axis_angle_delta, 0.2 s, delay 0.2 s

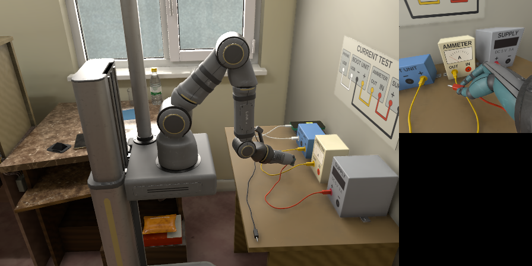R 451 41 57, 47 61 -64, 81 -59 2, 0, tips 12 30 105, 13 48 106, 6 38 52. Base. Camera 78 -905 693, 5 88 -47, 100 -7 -3

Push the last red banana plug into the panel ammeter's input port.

position: 1.2 -1.6 -0.3; rotation: 0.03 0.00 -1.00 20.7; gripper: 0.0; thumb: 0.5 2.6 -1.1; index: 0.4 -2.4 -1.1; middle: 0.0 -0.1 0.1
base: 0.0 0.0 0.0
